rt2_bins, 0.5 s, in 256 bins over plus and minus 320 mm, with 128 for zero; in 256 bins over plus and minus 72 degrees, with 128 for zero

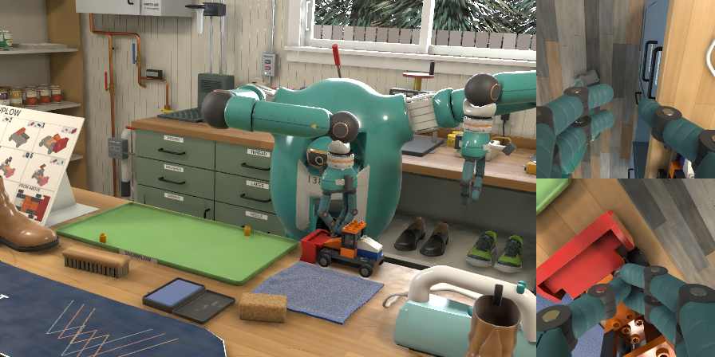R 415 27 75, -1 0 -100, -59 81 0, 0, tips 0 -5 145, 12 4 147, -12 4 147. L 401 314 172, 0 0 -100, 94 -35 0, 18, tips 0 18 146, 12 -18 147, -12 -16 147. Base. Camera 1728 71 541, -95 -15 -26, -17 99 4

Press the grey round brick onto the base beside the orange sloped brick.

0 128 128 125 128 128 128 255 128 130 127 128 126 127 128 126 127 128 128 128 128 128 128 217 128 128 128 128 128 128 128 128 128 128 128 128
